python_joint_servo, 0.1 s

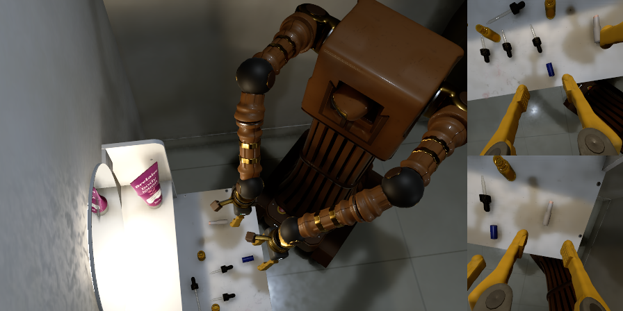R joints 115 -2 23 84 128 38 -78, 531 -127 103, 12 -13 -98, -73 -68 0, 60. L joints 107 -2 33 71 -49 -27 7, 589 16 103, 27 -23 -94, -66 -75 -1, 60. Torso joints 388. Camera 919 124 1475, -35 -24 -90, -61 80 2
right.servo_j([2.010, -0.032, 0.403, 1.472, 2.230, 0.657, -1.367])
right.gripper.move(0.060)
left.servo_j([1.860, -0.028, 0.571, 1.243, -0.851, -0.463, 0.126])
left.gripper.move(0.060)
torso.move(0.388)

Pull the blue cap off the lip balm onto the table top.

right.servo_j([2.080, -0.037, 0.432, 1.532, 2.244, 0.683, -1.344])
left.servo_j([1.931, 0.030, 0.592, 1.331, -0.874, -0.484, 0.139])
torso.move(0.387)
